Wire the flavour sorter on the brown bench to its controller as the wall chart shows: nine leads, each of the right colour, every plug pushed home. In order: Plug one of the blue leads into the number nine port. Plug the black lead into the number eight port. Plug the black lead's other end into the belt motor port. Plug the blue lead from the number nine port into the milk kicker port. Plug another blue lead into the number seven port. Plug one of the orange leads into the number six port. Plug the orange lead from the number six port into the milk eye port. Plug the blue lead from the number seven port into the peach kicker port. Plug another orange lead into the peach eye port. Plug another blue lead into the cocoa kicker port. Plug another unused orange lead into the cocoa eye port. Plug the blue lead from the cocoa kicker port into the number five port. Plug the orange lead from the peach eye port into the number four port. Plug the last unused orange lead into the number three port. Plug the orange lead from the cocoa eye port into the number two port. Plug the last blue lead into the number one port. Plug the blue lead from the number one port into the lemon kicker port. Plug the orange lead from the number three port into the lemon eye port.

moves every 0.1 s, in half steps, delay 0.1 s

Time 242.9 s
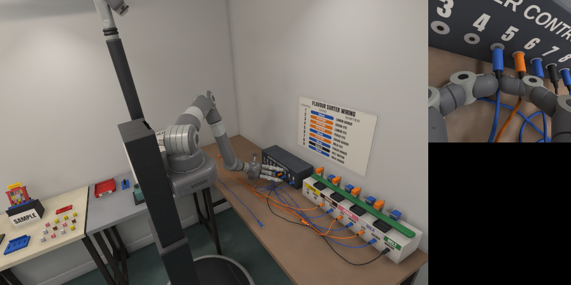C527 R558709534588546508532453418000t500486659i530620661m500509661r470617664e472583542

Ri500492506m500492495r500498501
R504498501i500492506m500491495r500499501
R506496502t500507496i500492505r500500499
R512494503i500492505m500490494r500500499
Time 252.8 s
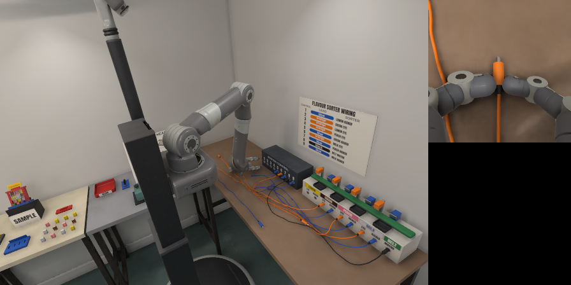C527 R513716571509567573599484503006t500484658i530624657m500513660r470621661e519571514

Rt500501498i500497503m500495497r500503498
Rt500504496i500493506m500491494r500499501
Rt500506496i500492506m500490494r500494505
Ri500492506r500492507
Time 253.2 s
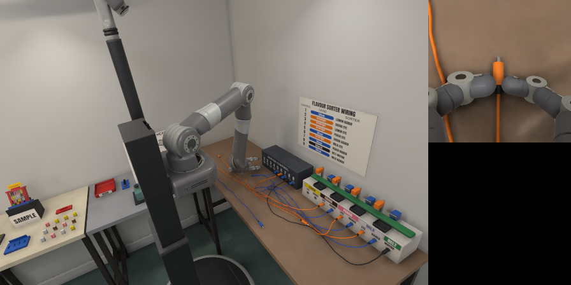C527 R513716571509567573599484503005t500484658i530622659m500512660r470622660e519571514

Ri500492506m500489494r500491507
Ri500492505r500493505
Ri500492505r500493505
R498500499499500502500t500507496i500492505
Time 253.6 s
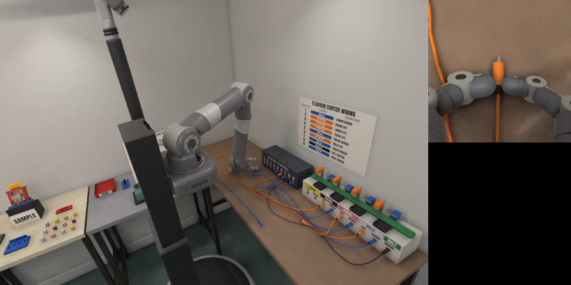C527 R513716571509567573599483503005t500484658i530612667m500512660r470615665e519571514

Ri500492505r500494504
Ri500492505
R500502500i500491504r500493505
Ri500492504r500492505
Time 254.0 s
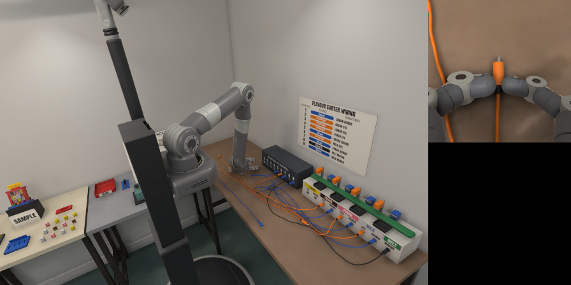C527 R513716570509567573599483503005t500484658i530603672m500512660r470613666e519571515

Rr500493504
Rr500495503
Rr500492505
R498496499e501496498
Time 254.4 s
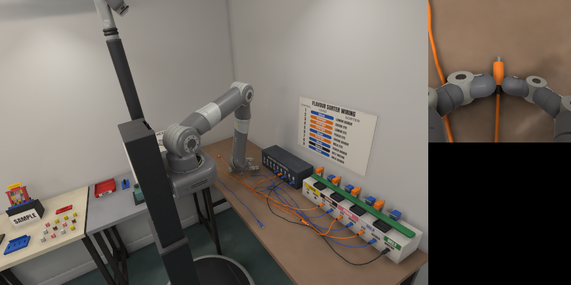C527 R513716570510567573598483503005t500484658i530595676m500512660r470612667e519571515

R498488499e499488498
R503476497499502502500r500492505e492474500
R510466493496508501500r500493504e488458497
R516464488490516499500e477446502
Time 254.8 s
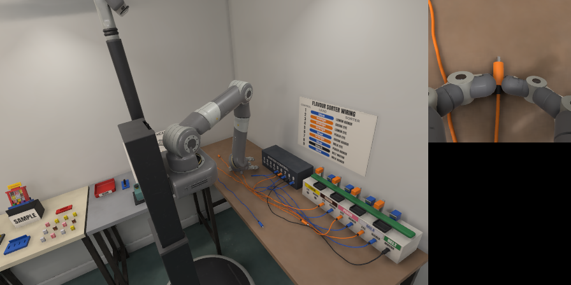C527 R513713570510568573599483502005t500484658i530595676m500512660r470605671e517568515

R518466486485524496500r500496502
R518470486481528495500
R521472483481530495500r500497501
R524474480483530495500
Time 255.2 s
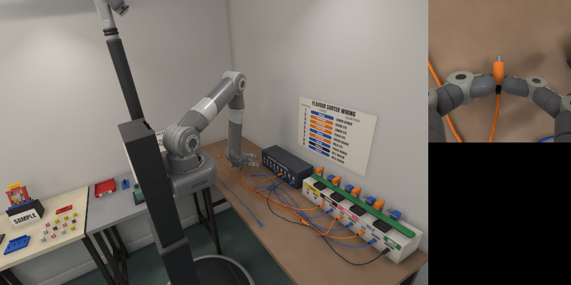C527 R517706567522575563597481488005t500484658i530595676m500512660r470600674e510556517

R527476478485532496500r500497501
R529478477485534496500r500496501
R529480477485534494500
R532482476487534494500
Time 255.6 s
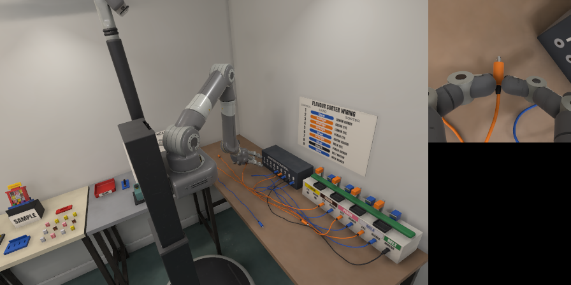C527 R524701562537580547592476468005t500484658i530595676m500512660r470596675e498547521

R535488472490534493500
R537492473492534492500
R537496471492534492500e437508532
R539500472494534490500e438518535
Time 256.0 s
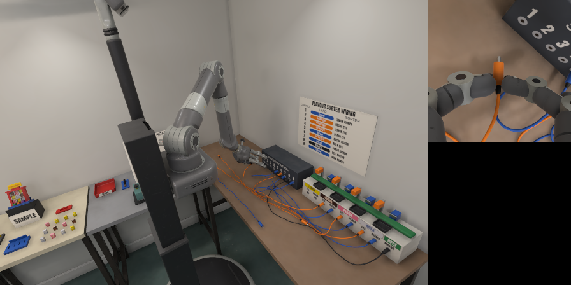C527 R531698555550581530580469448005t500484658i530595676m500512660r470594676e486544525

R539506472496536486500e447530535
R540512470498534485500e450540536
R539516472499532483500e454550537
R539520473499532481500e459560536
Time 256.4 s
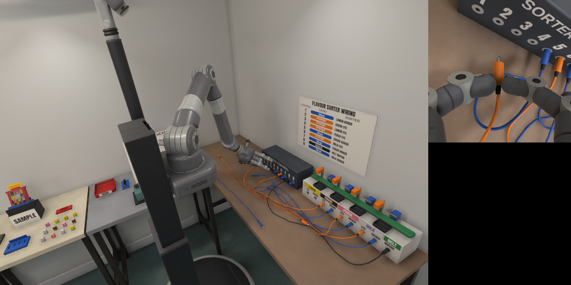C527 R540699549562577513561463430005t500484658i530595676m500512660r470594676e476549532

R536526475500530479500
R533530478500528477500
R532532484500524477500
R522524489499516481500
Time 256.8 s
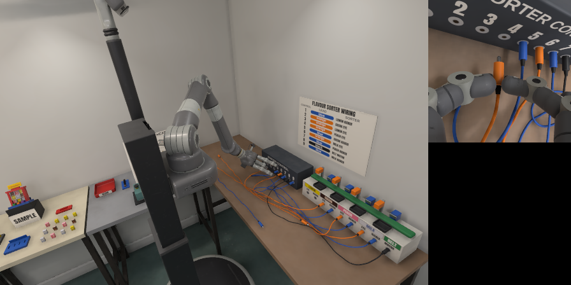C527 R548704543574568498538456419005t500484658i530595676m500512660r470594676e469563539

R510512494
R502502499499502498500
hold
hold
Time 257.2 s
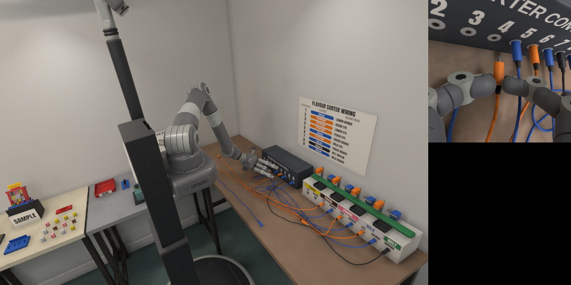C527 R551707541579561492528453416005t500484658i530595676m500512660r470594676e467571541

hold
R507502504
R516502511501502498500
R521502514
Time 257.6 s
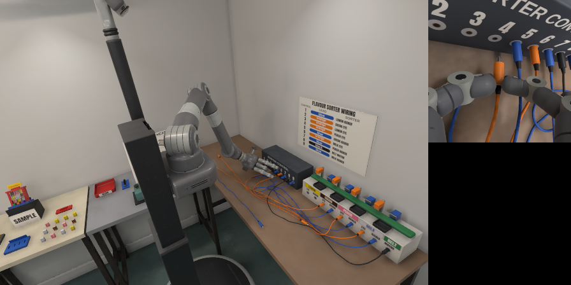C527 R552707542579561491528452417005t500484658i530595676m500512660r470594676e467571541

R519502514
R514500508
R510500507502500501500
R507500504
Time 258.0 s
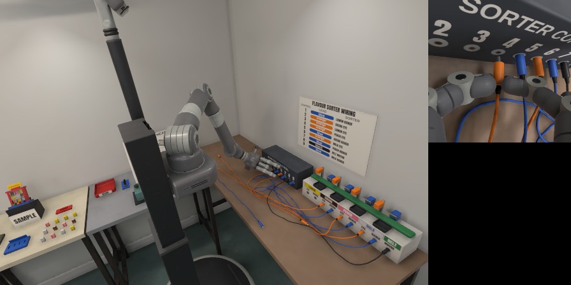C527 R556708544579561491527452416005t500484658i530595676m500512660r470594676e470573541

R508500502
R504500499503492488500
R503500497506486477500
R501500496509482474500
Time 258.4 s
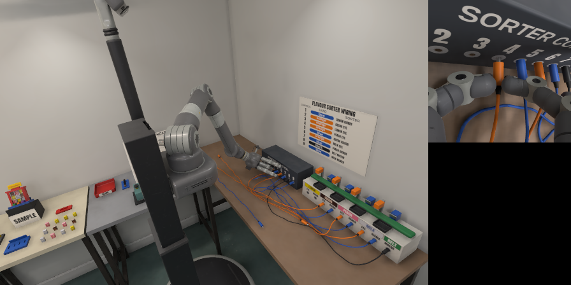C527 R557708545581558493527453416005t500484658i530595676m500512660r470594676e468575542

R501500496509482474500
R501502496509482474500
R503502497507484475500
R504502499504490485500
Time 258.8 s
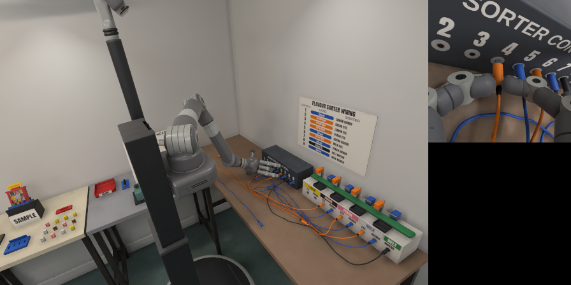C527 R558708545591541508529453417005t500484658i530595676m500512660r470594676e456588544

R506500502
R508498502501500498500
R508498502
hold
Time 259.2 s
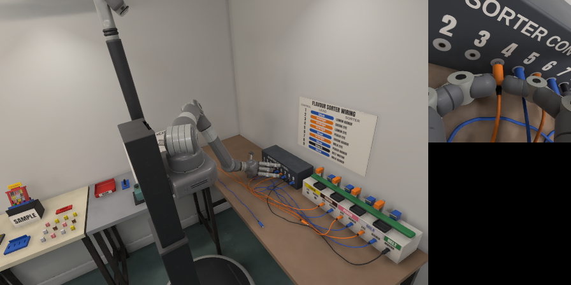C527 R558708545593535513530453417005t500484658i530595676m500512660r470594676e453594545

R506500500
hold
hold
hold
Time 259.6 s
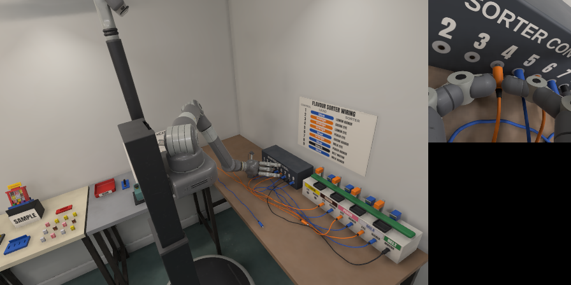C527 R559708545593534513529453417005t500484658i530595676m500512660r470594676e454594545

R501500498t500505497m500491495
R499500498t500502499m500496498
R497500497t500499500m500501500
R495502496499500502500t500498500m500502500
R492504492498502508500t500496500m500504500
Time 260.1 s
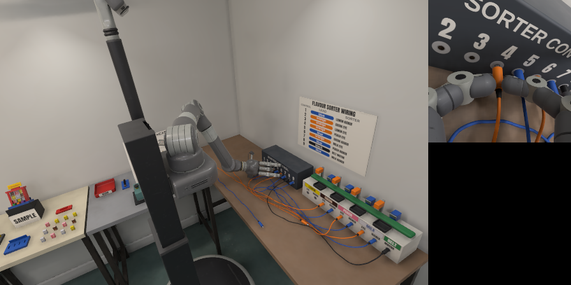C527 R559707545593534513529453417005t500483658i530595676m500512660r470594676e453594545

R489506489494504513500t500497500
R487508488493506517500i500507497m500503500r500507497
R486506490496506515500t500500499i500517491r500515492
R491504493497504510500t500501500i500519489r500521488
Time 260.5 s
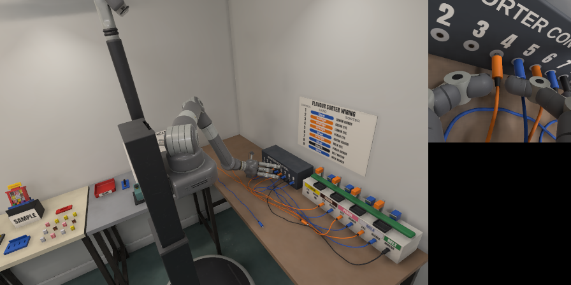C527 R556709543590542510531453418012t500480658i530596676m500516660r470596675e456589545

Ri500516489r500519488
R500500500499500502500i500513490r500515489
Rt500504500i500511491m500496500r500510492
Rt500505500m500495500
